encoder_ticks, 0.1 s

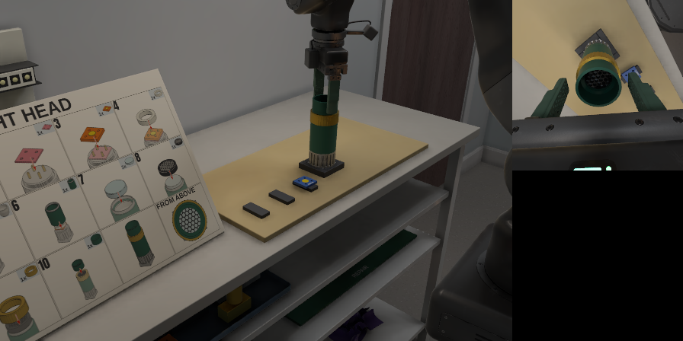R joints 13 39 79 0 63 -66, 559 -184 172, 0 0 -100, -79 61 1, 77. Torso joints 460. Base. Camera -36 760 560, 57 -69 -45, -77 -64 0
2199,2490,2943,2051,2761,1301,77,460,0,0,2048

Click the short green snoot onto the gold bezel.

2199,2465,2926,2051,2803,1301,77,460,0,0,2048
